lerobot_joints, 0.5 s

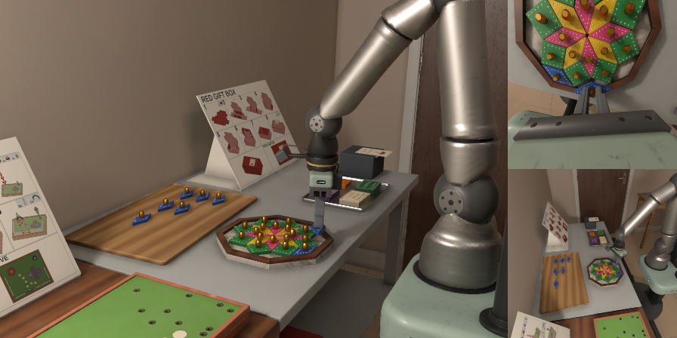R joints 20 4 16 141 -2 35 -25, 343 -25 62, 1 0 -100, 38 -93 0, 12. Torso joints 409. Camera -93 1085 526, 46 -84 -28, -88 -48 1
{"j1.pos": 19.9, "j2.pos": 3.8, "j3.pos": 15.7, "j4.pos": 140.6, "j5.pos": -2.0, "j6.pos": 35.4, "j7.pos": -24.7, "grip.pos": 11, "t1.pos": 408.9}

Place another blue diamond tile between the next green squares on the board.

{"j1.pos": 20.1, "j2.pos": 4.6, "j3.pos": 15.6, "j4.pos": 140.9, "j5.pos": -2.0, "j6.pos": 34.8, "j7.pos": -25.5, "grip.pos": 0, "t1.pos": 408.9}
